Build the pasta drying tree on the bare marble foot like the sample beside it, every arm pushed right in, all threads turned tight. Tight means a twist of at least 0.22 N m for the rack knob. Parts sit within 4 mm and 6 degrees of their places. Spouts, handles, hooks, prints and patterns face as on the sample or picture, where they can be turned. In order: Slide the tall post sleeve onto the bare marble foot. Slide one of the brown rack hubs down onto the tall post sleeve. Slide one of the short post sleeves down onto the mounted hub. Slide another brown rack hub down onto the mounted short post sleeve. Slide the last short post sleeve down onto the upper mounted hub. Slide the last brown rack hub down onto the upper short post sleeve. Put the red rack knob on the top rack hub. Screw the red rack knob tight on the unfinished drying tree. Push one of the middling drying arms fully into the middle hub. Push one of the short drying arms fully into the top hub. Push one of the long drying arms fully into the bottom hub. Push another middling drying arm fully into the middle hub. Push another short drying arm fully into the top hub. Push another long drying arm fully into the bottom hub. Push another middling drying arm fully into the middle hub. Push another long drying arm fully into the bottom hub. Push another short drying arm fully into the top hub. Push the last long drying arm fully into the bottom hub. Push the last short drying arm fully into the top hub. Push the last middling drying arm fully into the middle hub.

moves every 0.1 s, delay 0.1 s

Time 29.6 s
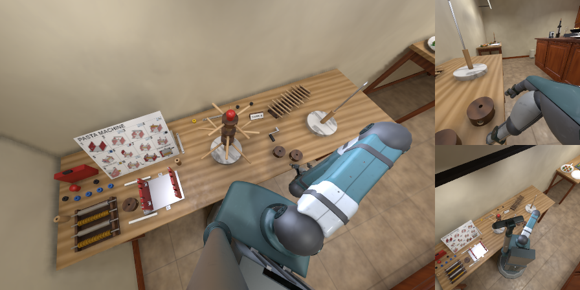C565 R618709315502571571600500496086t515495625i523594628m507598625e611592296

Ri501504498
R501500501i501504498
R502501508500499500500i501504498
R504504516500497500500i500504498
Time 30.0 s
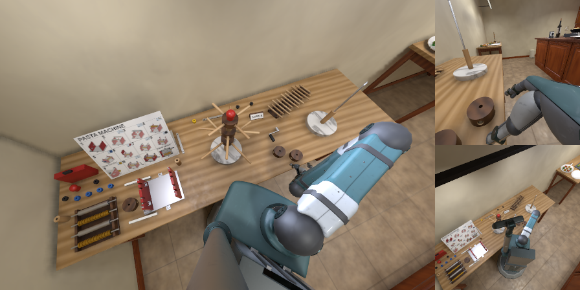C565 R619710315502571571600500496086t515495625i524594628m507598625e611591296

R505507524500496500500i500504498
R505510528500495500500i500504498
R504514529500495500500i500504498
R503515527500496500500i500504498
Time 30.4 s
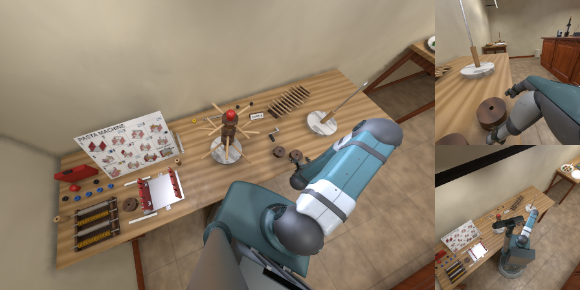C565 R621713326498571571600500503086t515495625i523594628m507598625e608592300

R502513519500497500500i500504498
R501509511500498500500i501505498
Ri501505498
R500501501i501505498
